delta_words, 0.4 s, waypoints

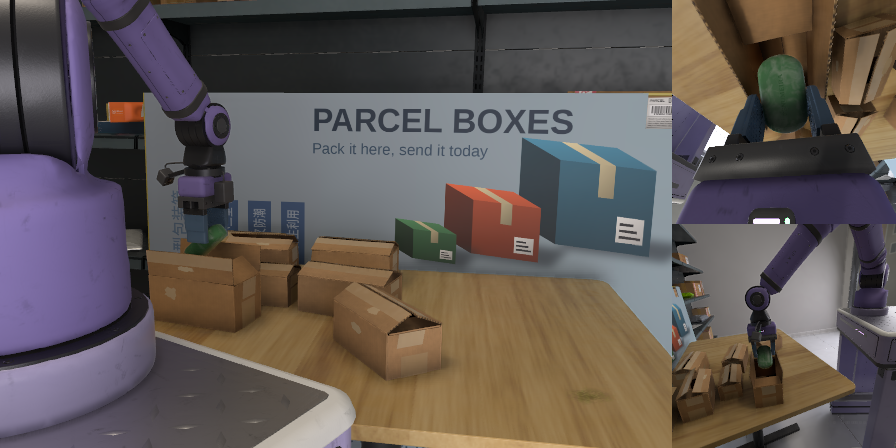R -227 229 1075, 1 100 -1, 37 0 93, 52. Camera 1135, 0 19 98, 100 0 0

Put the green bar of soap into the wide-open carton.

R right 5 down 32 away 11 tipaway 0 close 10
